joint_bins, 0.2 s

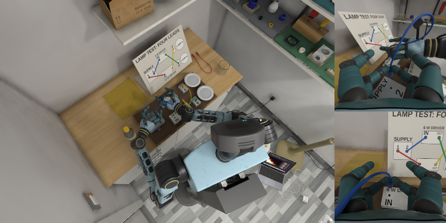R joints 26 13 -63 101 -31 -51 151, 538 74 148, 90 35 -26, 37 -93 3, 66, tips 19 -41 131, 19 41 131, -19 9 127, -19 -9 127. L joints -24 12 12 129 82 -53 31, 442 164 185, 70 -70 -15, -70 -71 5, 66, tips 19 41 131, 19 -41 131, -19 -9 126, -19 9 126. Torso joints 825. Base. Camera 35 256 1260, 33 -14 -94, -39 -92 0

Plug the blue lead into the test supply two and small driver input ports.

120 121 132 119 113 133 133 151 128 128 128 128 128 128 128 128 128 128 128 128 127 121 124 118 128 130 116 150 128 128 128 128 128 128 128 128 128 128 128 128 128 128 128 128
